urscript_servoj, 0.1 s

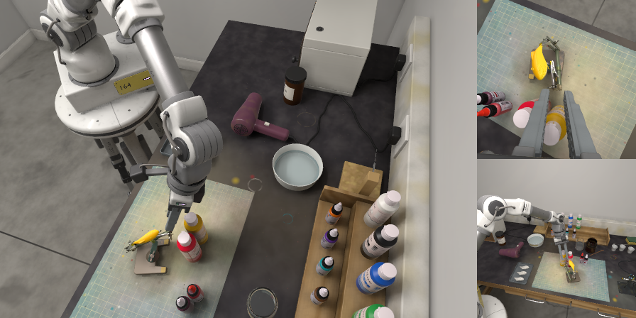R joints -29 46 -23 81 -7 62 -50, 572 42 121, -2 -40 -92, -91 39 -15, 20. Torso joints 309. Camera 862 87 735, -49 21 -84, 45 89 -4
servoj([-0.4993, 0.8044, -0.4048, 1.4097, -0.1298, 1.0764, -0.8672])
rq_move(191)
set_torso([0.309])

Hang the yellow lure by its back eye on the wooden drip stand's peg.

servoj([-0.4289, 0.7638, -0.3986, 1.3973, 0.0039, 1.1046, -0.7503])
rq_move(178)
